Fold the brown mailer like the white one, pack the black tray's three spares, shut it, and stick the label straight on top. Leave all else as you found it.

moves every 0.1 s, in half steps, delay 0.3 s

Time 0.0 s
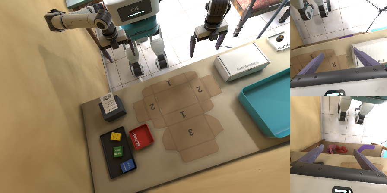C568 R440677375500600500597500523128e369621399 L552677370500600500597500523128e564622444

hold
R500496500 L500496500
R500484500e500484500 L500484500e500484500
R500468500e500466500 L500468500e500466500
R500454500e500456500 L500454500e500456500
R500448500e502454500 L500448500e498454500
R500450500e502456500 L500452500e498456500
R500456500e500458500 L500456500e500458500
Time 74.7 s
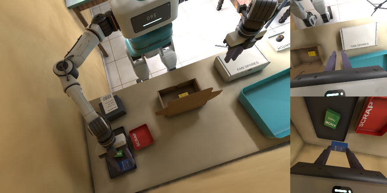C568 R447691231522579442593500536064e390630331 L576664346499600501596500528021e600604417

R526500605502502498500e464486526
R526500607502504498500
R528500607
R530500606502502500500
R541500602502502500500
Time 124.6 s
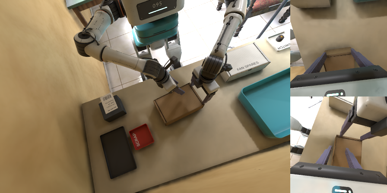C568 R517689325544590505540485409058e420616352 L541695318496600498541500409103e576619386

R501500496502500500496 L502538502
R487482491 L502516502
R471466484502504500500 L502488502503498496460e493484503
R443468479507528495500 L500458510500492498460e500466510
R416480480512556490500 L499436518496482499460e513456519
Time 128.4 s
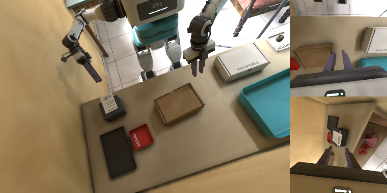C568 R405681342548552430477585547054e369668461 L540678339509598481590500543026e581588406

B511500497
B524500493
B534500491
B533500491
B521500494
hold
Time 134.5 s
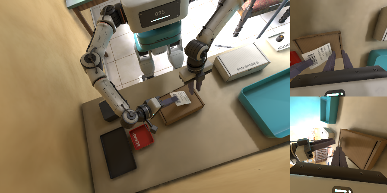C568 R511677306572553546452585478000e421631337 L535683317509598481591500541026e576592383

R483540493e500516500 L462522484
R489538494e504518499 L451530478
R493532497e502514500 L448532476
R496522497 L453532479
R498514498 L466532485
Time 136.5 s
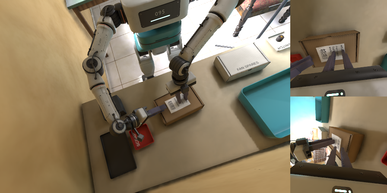C568 R493688299572553545451585478018e417638337 L520695310509598481591500541026e562601373

R451468509500498500540 L463516483
R475482505500498500540 L476528487
R493494503502500500540 L489532494e494528487
R500500500502500500540 L496522497
R500502498500500500540 L500510500
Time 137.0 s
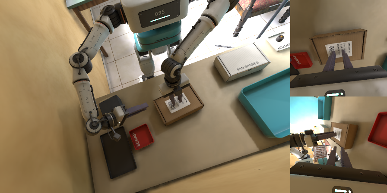C568 R472676299572553545452585478018e405633341 L511692306509598481591500541026e555604371

R500502498500500500520 L502496500
L505478505500500500540
L524450523500500500540
L546434544500500500540
L562442559500500500540e572440547
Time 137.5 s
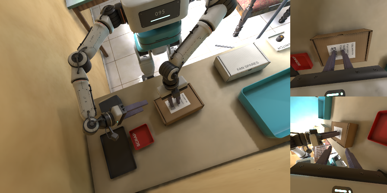C568 R471676300572553545451585479058e404632342 L509695305509598481591500541026e554607369

Re504494499 L571458567502500500524e577446554
L574466569502500500500e579456556
L574468568e576466560
L564474559
L550480546
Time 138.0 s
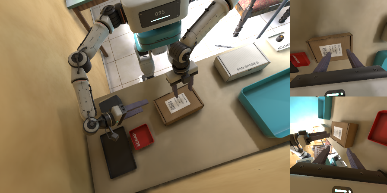C568 R471676300572553545452585479070e404632341 L522681317508598481591500541066e570594379

L533486529
L517494516
hold
L502500502
hold
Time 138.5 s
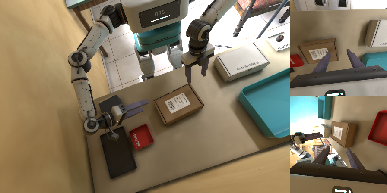C568 R471675300572553545451585478070e404632342 L538674331508598480591501541069e586588392

hold
hold
hold
hold
hold
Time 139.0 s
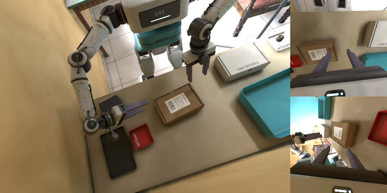C568 R471675300572553545451585478070e404632342 L538674332508598481591500541069e587588393

hold
hold
hold
hold
hold
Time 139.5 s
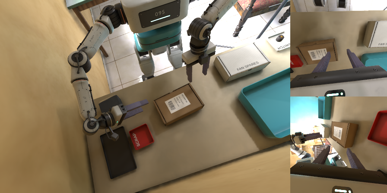C568 R471675300572553545451585478070e404632342 L538674332508598481591500541069e587588393

done
